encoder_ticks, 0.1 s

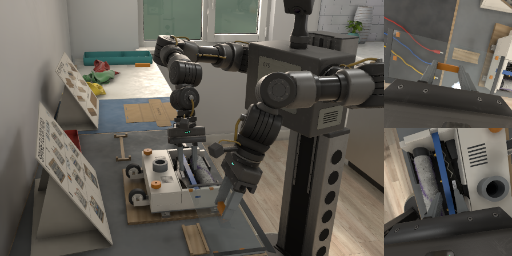R joints 101 1 -99 86 -62 6 -74, 544 77 60, 11 32 -94, 94 -33 0, 30. L joints 115 47 -116 83 -65 12 -71, 643 404 123, 33 -12 -94, -33 -94 0, 49. Torso joints 650. Base. Camera 1120 1040 616, -49 -80 -36, -86 51 2
3192,2063,917,3022,1339,2118,1210,30,3359,2587,731,2994,1306,2185,1235,49,650,0,0,2048

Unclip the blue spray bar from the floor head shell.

3189,2064,914,3023,1342,2114,1209,30,3360,2587,731,2995,1305,2185,1235,39,650,0,0,2048
